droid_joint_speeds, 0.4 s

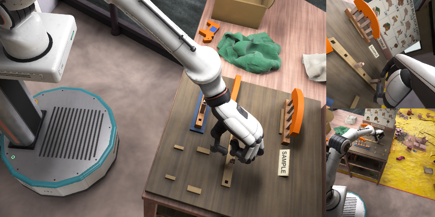R joints 23 42 78 -54 25 16, 770 -388 80, -6 -46 -89, 96 -26 6, 13, tips 24 42 155, 25 91 157, 9 61 105, -14 57 94, -30 56 84. Torso joints 532. Base. Camera 554 -720 838, 1 54 -84, 100 6 5

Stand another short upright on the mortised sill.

[0.03, 0.08, -0.08, 0.04, -0.03, -0.05, 0.90, 0.000, 0.000, 0.000, 0.000, 0.000, 0.000, 0.000, 0.000, 0.000, 0.000, 0.000, 0.000, 0.000, 0.000, 0.000, 0.000, 0.000, 0.000, 0.000]
